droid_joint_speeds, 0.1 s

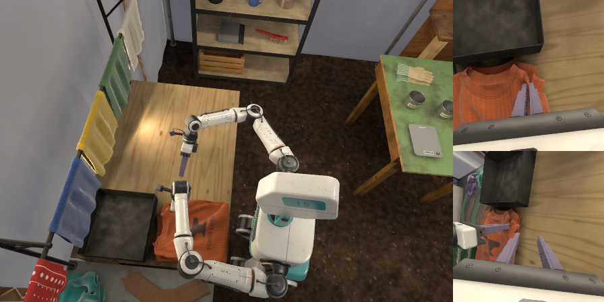R joints 84 55 -75 89 113 -75 -152, 524 -188 935, 9 59 -80, 11 -81 -58, 49. L joints 100 4 -98 76 -89 85 80, 515 -22 878, 16 4 -99, 14 -99 -2, 6. Torso joints 281. Base. Camera 267 355 2304, 4 -45 -89, -98 -20 6

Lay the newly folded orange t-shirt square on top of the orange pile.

[0.00, 0.00, 0.00, 0.00, 0.00, 0.00, 0.01, 0.62, 0.05, 0.21, 0.10, 0.22, 0.03, -0.06, 0.04, 0.94, 0.000, 0.000, 0.000, 0.00]
